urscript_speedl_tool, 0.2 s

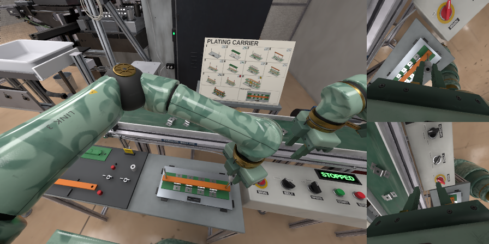R 360 380 243, 0 100 0, -16 0 -99, 41. L 160 428 173, 2 100 1, 36 0 -93, 19. Base. Head 9 46. Camera 1374, 0 72 70, 100 0 0

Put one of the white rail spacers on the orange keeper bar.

speedl(in_tool([0.000, 0.000, 0.000, 0.00, 0.00, 0.00]), a=5) # right
rq_move(160) # right
speedl(in_tool([-0.003, 0.000, 0.023, 0.00, 0.00, 0.00]), a=5) # left
rq_move(255) # left
set_base([0.000, 0.000, 0.00])
set_head([0.00, 0.00])
